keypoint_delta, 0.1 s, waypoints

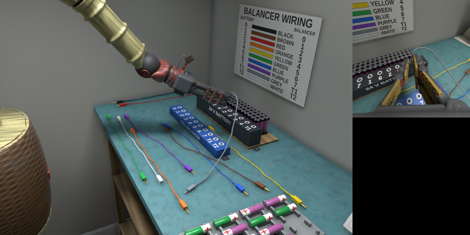R 156 408 952, 90 43 4, 5 -1 -100, 10. Base. Camera 576, 0 45 89, 100 0 0

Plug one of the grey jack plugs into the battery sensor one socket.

R525508487512470492512470513 B500500500
